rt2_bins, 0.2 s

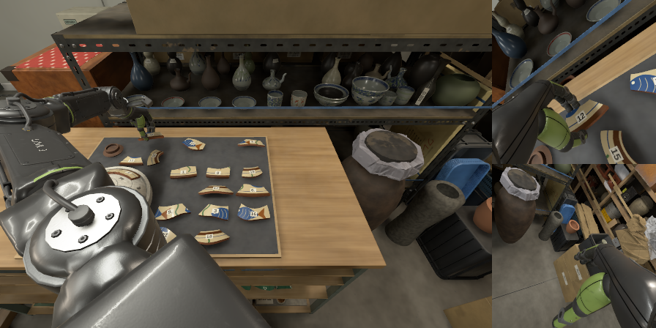R 333 -352 363, 0 0 -100, 100 0 0, 96, tips 15 -12 123, 21 106 124, 4 106 125, -13 107 122, -28 104 102. L 267 798 79, -1 -8 -100, -68 -73 7, 38, tips 16 -20 124, 24 -72 125, 6 -74 126, -10 -40 59, -21 -40 53. Base. Head 46 46. Camera 77 59 591, 49 50 -72, 71 -70 0

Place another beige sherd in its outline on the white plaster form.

0 128 128 128 128 128 128 0 128 128 128 128 128 128 128 128 128 128 128 128 128 128 128 96 117 148 120 122 108 193 128 128 128 128 128 128 128 128 128 128 128 128 128 128 127 128 128 128 128 128
